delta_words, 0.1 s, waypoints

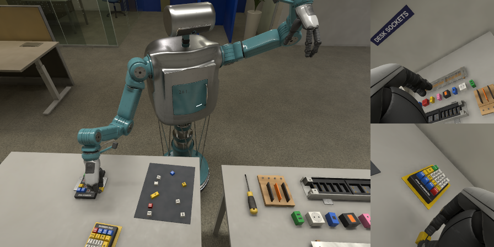R -350 749 416, 0 100 0, 1 0 -100, 2, tips 15 35 124, 16 60 125, 7 45 63. L 422 289 735, 0 100 0, -35 0 94, 96, tips 15 12 123, 21 -106 124, 4 -106 125. Base. Camera 819, 0 68 73, 100 0 0

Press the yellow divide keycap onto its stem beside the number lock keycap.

R left 45 away 19 ccw 2 close 1t501511497i501490497m500500500 L down 1 tipaway 0 B500500500
